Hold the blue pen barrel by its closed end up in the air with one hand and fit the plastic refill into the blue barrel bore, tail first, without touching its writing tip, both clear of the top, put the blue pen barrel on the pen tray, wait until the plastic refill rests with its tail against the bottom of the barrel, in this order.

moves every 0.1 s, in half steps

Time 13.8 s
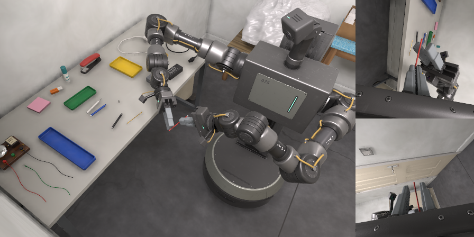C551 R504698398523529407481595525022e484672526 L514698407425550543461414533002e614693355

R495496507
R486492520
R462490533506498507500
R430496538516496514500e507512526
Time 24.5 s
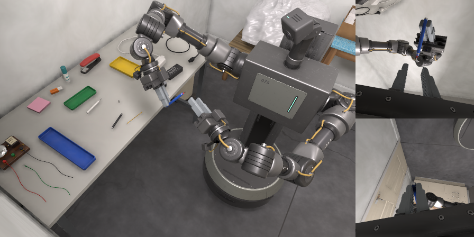C551 R501678409544572446544535583008e488647508 L524660399448489585432446451030e613697356

L571506424
L554506441
L537502463
L517502483
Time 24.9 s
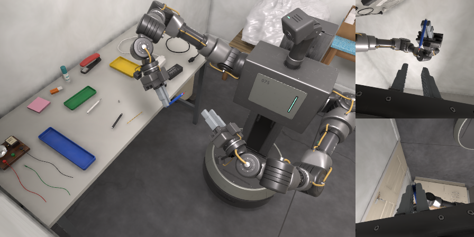C551 R501678409544572446544535583008e488647508 L534661388448489585432446451030e621700349

hold
L503500499
hold
hold
L500500500
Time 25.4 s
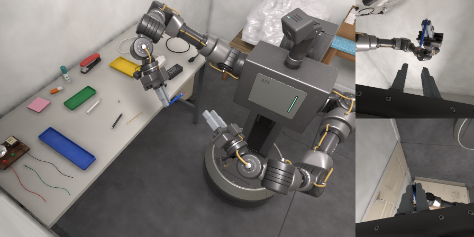C551 R501678409544572446544535583008e488647508 L534661388448489585432446451030e622700348

R499500502
R489504507500496500500
R470512517502492501500
R443522532504484501500
